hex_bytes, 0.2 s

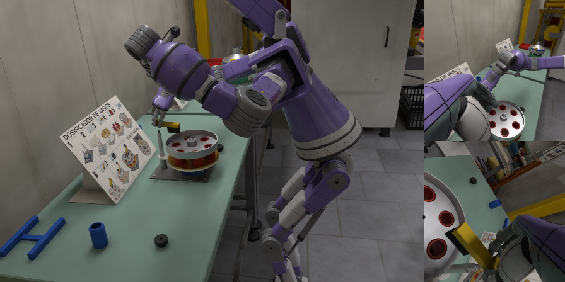R -242 501 1241, -41 90 10, -23 0 -97, 17, tips 16 27 124, 25 60 126, 6 60 125, -11 43 55. L -121 291 998, 49 82 31, 53 0 -85, 55, tips 15 -12 124, 23 -82 126, 6 -82 125, -10 -41 66. Base. Camera 713, -3 43 90, 100 8 0

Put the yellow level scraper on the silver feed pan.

80180680A800800800F957F37F78008008008008008008008008008008008008008008008006CA800800800800800800800800800800800800800800800
